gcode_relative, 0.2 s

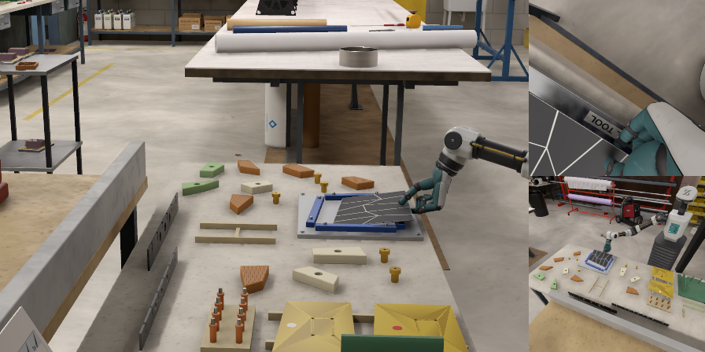R 564 -571 820, 90 17 -40, -40 -8 -91, 0, tips 16 39 123, 16 60 125, 6 45 63, -10 43 56, -22 41 51. Base. Camera 280 1532 1473, 29 -92 -27, -95 -30 1

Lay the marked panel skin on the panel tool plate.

G91 G1 X0.0 Y0.0 Z0.0 A0.0 B0.0 C0.0 S8.9
M100 (thumb) -1.0 -2.5 0.8
M100 (index) -0.4 0.1 -0.2
M100 (middle) 0.0 -1.0 3.3
M100 (ring) 0.0 -1.3 4.4
M100 (little) 0.9 -1.2 4.2
